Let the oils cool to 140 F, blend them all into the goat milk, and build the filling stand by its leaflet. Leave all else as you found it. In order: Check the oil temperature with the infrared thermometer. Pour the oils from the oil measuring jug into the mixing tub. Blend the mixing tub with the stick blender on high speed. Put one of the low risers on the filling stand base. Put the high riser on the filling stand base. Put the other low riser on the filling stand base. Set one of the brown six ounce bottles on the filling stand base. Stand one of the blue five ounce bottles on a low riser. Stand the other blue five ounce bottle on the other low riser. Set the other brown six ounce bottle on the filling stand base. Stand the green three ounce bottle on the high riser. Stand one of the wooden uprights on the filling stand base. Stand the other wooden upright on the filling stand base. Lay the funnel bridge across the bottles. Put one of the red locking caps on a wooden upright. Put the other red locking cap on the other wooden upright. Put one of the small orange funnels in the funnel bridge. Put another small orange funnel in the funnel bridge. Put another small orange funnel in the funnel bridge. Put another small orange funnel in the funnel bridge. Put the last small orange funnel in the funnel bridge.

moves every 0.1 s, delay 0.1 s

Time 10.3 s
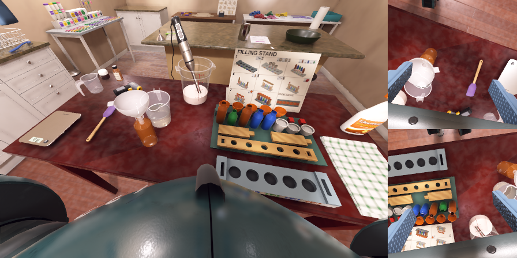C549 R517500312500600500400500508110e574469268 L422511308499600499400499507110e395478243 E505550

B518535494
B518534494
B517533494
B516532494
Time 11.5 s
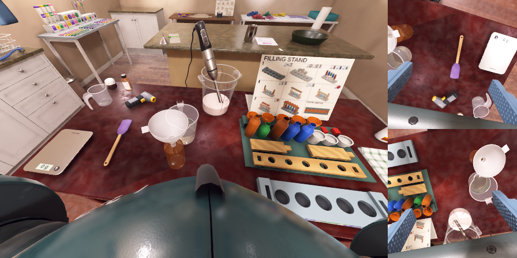C549 R517500312500600500400500508110e574469268 L422511308499600499400499507110e395478243 E505550

B511521496
B511520496
B510519497
B509518497
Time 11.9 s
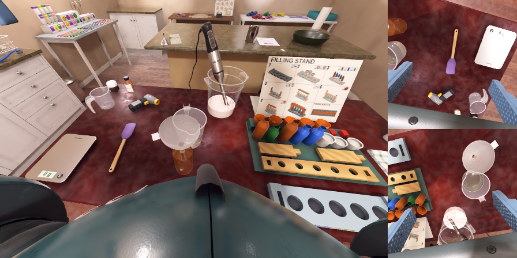C549 R517500312500600500400500508110e574469268 L422511308499600499400499507110e395478243 E505550

B508516497
B507514497
B506512498
B506511498
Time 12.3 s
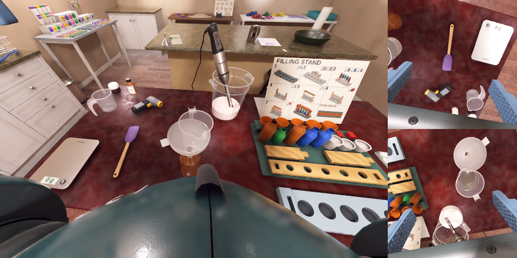C549 R517500312500600500400500508110e574469268 L422511308499600499400499507110e395478243 E505550

B505510499
B504508499
B503506499
B502505499
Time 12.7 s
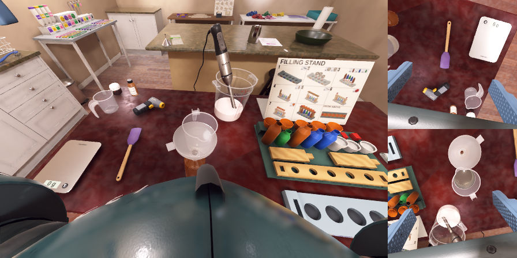C549 R517500312500600500400500508110e574469268 L422511308499600499400499507110e395478243 E505550

B502504499
hold
hold
hold
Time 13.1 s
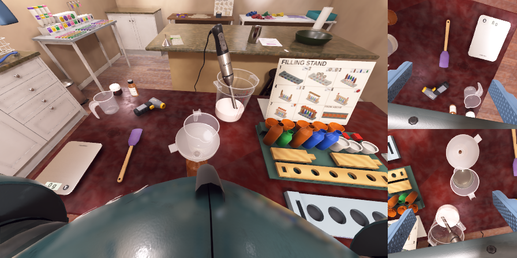C549 R517500312500600500400500508110e574469268 L422511308499600499400499507110e395478243 E505550

hold
hold
hold
hold
